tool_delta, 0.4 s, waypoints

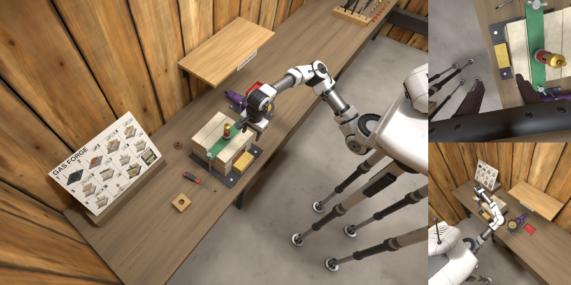R 150 923 621, 0 100 -1, -77 0 64, 60. Base. Camera 1252, -1 85 53, 100 1 0

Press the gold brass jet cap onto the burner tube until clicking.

done
